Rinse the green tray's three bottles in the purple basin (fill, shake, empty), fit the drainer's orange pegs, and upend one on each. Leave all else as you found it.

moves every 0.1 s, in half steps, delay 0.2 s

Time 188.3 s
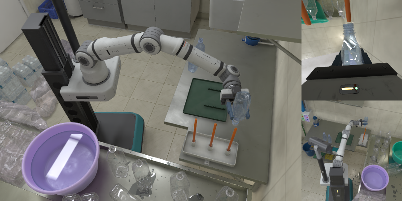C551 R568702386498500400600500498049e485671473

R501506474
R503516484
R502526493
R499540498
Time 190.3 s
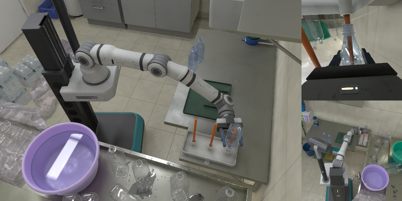C551 R568746381498501400600500498061e491702468

hold
hold
hold
R500492511
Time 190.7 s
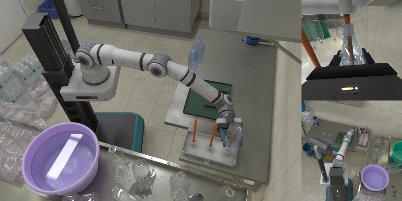C551 R568746381498501400600500498061e491702468

R500484528
R499470549
R501460566
R501446570
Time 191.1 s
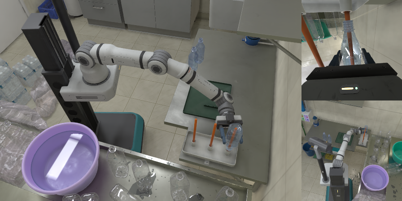C551 R568743386499501400600500499061e492696471

R500436568
R495418568
R493402573501500502500
R488398583500496513500
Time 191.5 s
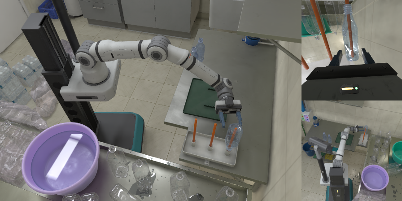C551 R568730401499501400600500499061e491681479

R483406592500492528500
R481416603498488541500
R479426610497486550505
R479436615496484557500
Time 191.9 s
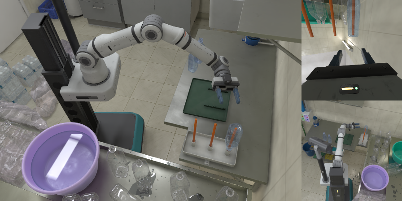C551 R565709421505501400598518505061e484659491

R477444617493482562500
R477452622490482566500
R475460627487480567500
R475468629483478568500
